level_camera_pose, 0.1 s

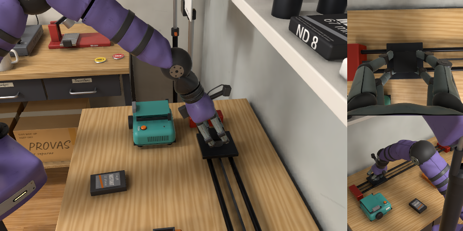R 117 552 670, 45 89 4, 11 -1 -99, 45, tips 19 -31 147, 18 30 146, -18 20 144, -18 -20 144. Camera 627, 0 59 81, 100 0 0
R529638417545589504511499401045t500500500i500500500m500500500r500500500

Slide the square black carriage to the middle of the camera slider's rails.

R530638409545589504511499401030t500510498i500485497m500497499r500503500
